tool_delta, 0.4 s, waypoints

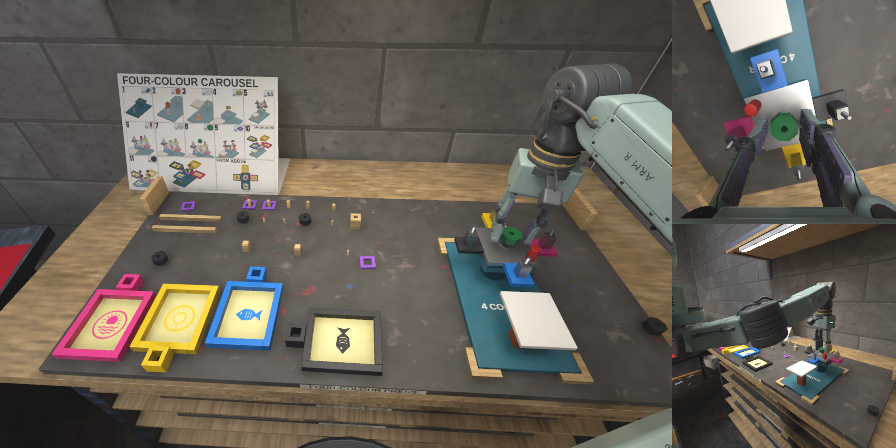R 319 408 422, 0 100 0, -94 0 33, 41. Base. Camera 554, 0 68 73, 100 0 0

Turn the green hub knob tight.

R500500500500500500459
